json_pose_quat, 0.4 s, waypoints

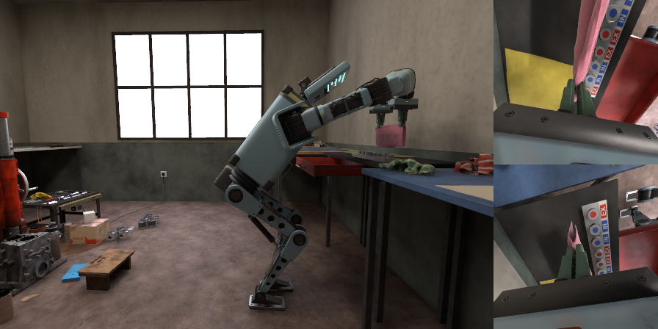R 621 -115 981, -1 0 -100, -100 1 1, 3. L 623 93 982, 0 -1 -100, -100 0 0, 7. Base. Camera -115 -1340 921, -2 99 -11, 100 2 0
{"right": {"position": [0.621, -0.115, 0.981], "rotation": [0.002, 0.702, -0.712, -0.004], "gripper": 0.003}, "left": {"position": [0.623, 0.093, 0.982], "rotation": [0.002, 0.706, -0.709, 0.002], "gripper": 0.007}, "base": [0.000, 0.000, 0.000]}

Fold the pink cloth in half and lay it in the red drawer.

{"right": {"rotation": [0.002, 0.702, -0.712, -0.003], "gripper": 0.000}, "left": {"position": [0.623, 0.094, 0.982], "gripper": 0.006}, "base": [-0.063, 0.060, 0.002]}
